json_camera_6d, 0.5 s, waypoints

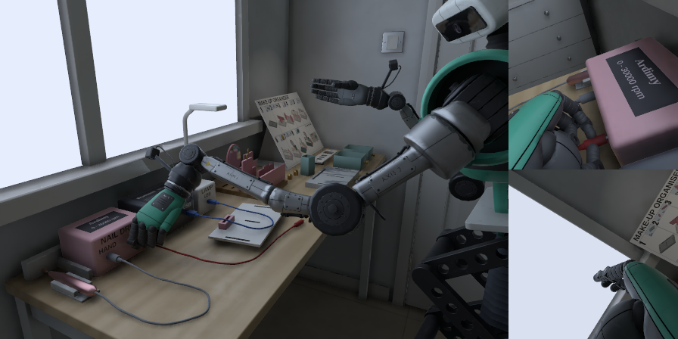R 216 -263 1110, -92 -6 -39, -36 -28 89, 96, tips 15 -12 123, 21 106 124, 4 106 125, -13 107 122, -28 104 102. L -243 168 793, -30 87 40, 40 -26 88, 1, tips 16 -35 106, 19 -55 109, 7 -46 62, -10 -44 56, -22 -42 51. Base. Camera 417, -1 -96 -29
{"right": {"position": [0.216, -0.263, 1.110], "rotation": [0.157, -0.959, -0.235, -0.359, -0.277, 0.891], "gripper": 0.096, "thumb": [0.015, -0.012, 0.123], "index": [0.021, 0.106, 0.124], "middle": [0.004, 0.106, 0.125], "ring": [-0.013, 0.107, 0.122], "little": [-0.028, 0.104, 0.102]}, "left": {"position": [-0.243, 0.168, 0.793], "rotation": [-0.866, -0.421, 0.271, 0.402, -0.262, 0.877], "gripper": 0.001, "thumb": [0.016, -0.035, 0.106], "index": [0.019, -0.055, 0.109], "middle": [0.007, -0.046, 0.062], "ring": [-0.010, -0.044, 0.056], "little": [-0.022, -0.042, 0.051]}, "base": [0.000, 0.000, 0.000]}

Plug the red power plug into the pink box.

{"right": {"position": [0.215, -0.262, 1.110], "rotation": [0.156, -0.959, -0.235, -0.360, -0.277, 0.891], "gripper": 0.096, "thumb": [0.015, -0.012, 0.123], "index": [0.021, 0.106, 0.124], "middle": [0.004, 0.106, 0.125], "ring": [-0.013, 0.107, 0.122], "little": [-0.028, 0.104, 0.102]}, "left": {"position": [-0.253, 0.166, 0.798], "rotation": [-0.894, -0.403, 0.197, 0.321, -0.269, 0.908], "gripper": 0.001, "thumb": [0.020, -0.060, 0.090], "index": [0.025, -0.031, 0.088], "middle": [0.007, -0.046, 0.062], "ring": [-0.010, -0.044, 0.056], "little": [-0.022, -0.042, 0.051]}, "base": [0.000, 0.000, 0.000]}
